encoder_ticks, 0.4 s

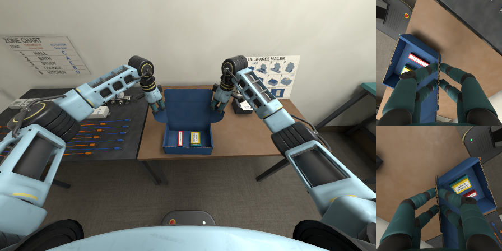R joints 62 19 -44 71 -127 106 70, 582 -144 1029, 4 9 -100, -82 58 1, 0, tips 19 -11 131, 19 4 129, -19 8 131, -19 -7 130. L joints 80 29 -77 71 -99 89 75, 581 151 1027, 4 -9 -100, 83 56 -1, 0, tips 19 6 131, 19 -8 130, -19 -8 131, -19 6 131. Torso joints 779. Base. Head 0 52. Camera 131 0 1473, 62 0 -79, 0 -100 0
2752,2263,1546,2856,607,3250,2841,0,19,-11,131,19,4,129,-19,8,131,-19,-7,130,2956,2381,1171,2861,922,3066,2899,0,19,6,131,19,-8,130,-19,-8,131,-19,6,131,779,0,0,2048,2049,2636

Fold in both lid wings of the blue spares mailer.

2743,2264,1560,2861,643,3252,3073,1,19,-1,127,19,-4,125,-19,-8,124,-19,3,125,2940,2385,1196,2867,949,3069,3121,0,19,-2,127,19,3,125,-19,6,125,-19,-6,124,779,0,0,2048,2050,2636
